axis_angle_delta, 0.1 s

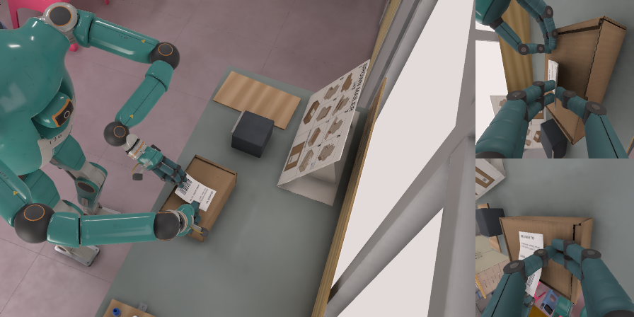R 641 -101 88, 7 57 -82, -4 -82 -57, 0, tips 0 -7 145, 12 3 146, -12 2 144. L 561 -26 118, 84 -5 -53, -53 3 -85, 0, tips 0 8 145, 12 -5 146, -12 -5 146. Base. Camera 903 -637 1358, -14 52 -84, 93 36 6

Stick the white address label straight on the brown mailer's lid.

right position: 0.0 0.0 -0.4; rotation: 0.74 0.30 0.60 0.1; thumb: 0.0 0.0 0.0; index: 0.0 0.0 0.0; middle: 0.0 0.3 0.1
left position: 0.4 0.0 0.4; rotation: 0.03 0.18 -0.98 0.2; thumb: 0.0 -0.8 -0.4; index: 0.0 0.7 -0.3; middle: 0.0 0.7 -0.3
base: 0.0 0.0 0.0
